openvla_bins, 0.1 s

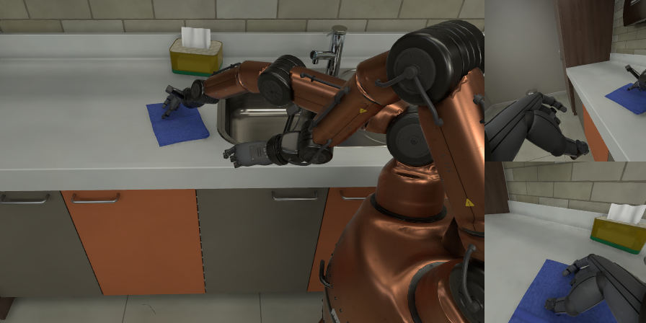R -255 -167 1322, -68 60 43, -12 -67 73, 30, tips 13 10 105, 13 69 106, 5 36 62, -8 34 55. L -2 -15 945, -24 14 96, 96 -9 25, 40, tips 13 -3 105, 13 -75 105, 6 -36 62, -9 -34 55. Camera 1665, 1 -75 -66

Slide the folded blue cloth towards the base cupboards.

128 125 126 128 128 128 95 128 127 127 128 129 127 128 128 128 128 128 128 128 128 128 128 128 128 125 128 128 128 128 128 128 128 128 128 128 128 128
